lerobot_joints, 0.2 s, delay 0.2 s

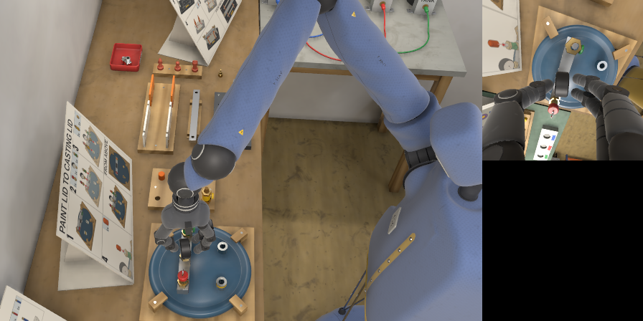R joints 139 5 -126 109 -47 37 -11, 656 98 142, 1 0 -100, -92 -39 0, 34, tips 0 -29 176, 15 27 178, -15 28 178. Torso joints 499. Base. Camera 467 826 1389, 6 -63 -77, -98 -19 7
{"j1.pos": 138.9, "j2.pos": 5.5, "j3.pos": -125.6, "j4.pos": 108.7, "j5.pos": -46.8, "j6.pos": 36.9, "j7.pos": -11.0, "grip.pos": 22, "thumb_x.pos": 0.0, "thumb_y.pos": -28.9, "thumb_z.pos": 176.4, "index_x.pos": 15.2, "index_y.pos": 27.4, "index_z.pos": 178.1, "middle_x.pos": -15.2, "middle_y.pos": 27.6, "middle_z.pos": 178.3, "t1.pos": 499.0, "forward.pos": 0.0, "left.pos": 0.0, "turn_left.pos": 0.0}

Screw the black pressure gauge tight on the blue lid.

{"j1.pos": 138.8, "j2.pos": 5.5, "j3.pos": -125.5, "j4.pos": 108.6, "j5.pos": -46.8, "j6.pos": 36.8, "j7.pos": -10.6, "grip.pos": 16, "thumb_x.pos": 0.0, "thumb_y.pos": -23.9, "thumb_z.pos": 176.4, "index_x.pos": 15.2, "index_y.pos": 22.4, "index_z.pos": 178.1, "middle_x.pos": -15.2, "middle_y.pos": 21.6, "middle_z.pos": 178.3, "t1.pos": 499.0, "forward.pos": 0.0, "left.pos": -0.1, "turn_left.pos": 0.0}
